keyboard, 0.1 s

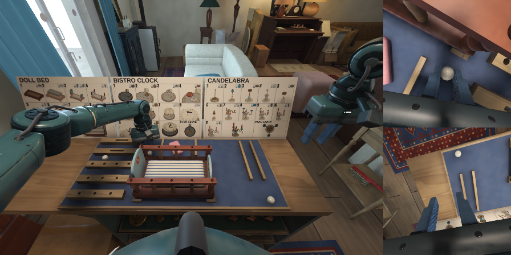R 331 295 287, 0 100 0, -100 0 2, 32. L -186 530 437, 6 97 -25, -97 0 -25, 21. Base. Head 0 41. Camera 560, 0 66 75, 100 0 0

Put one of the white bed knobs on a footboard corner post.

L> r7 x21
